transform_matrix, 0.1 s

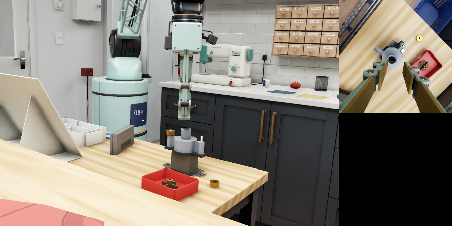R 747 -504 1009, 4 -3 -100, 56 -83 5, 40. Camera 1314 -1351 1196, -58 79 -19, 80 60 4
matrix: 0.831 0.555 0.036 0.747 0.556 -0.830 -0.033 -0.504 0.012 0.047 -0.999 1.009; gripper: 0.040

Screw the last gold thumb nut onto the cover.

matrix: 0.598 0.800 0.049 0.769 0.802 -0.597 -0.036 -0.510 0.001 0.061 -0.998 1.002
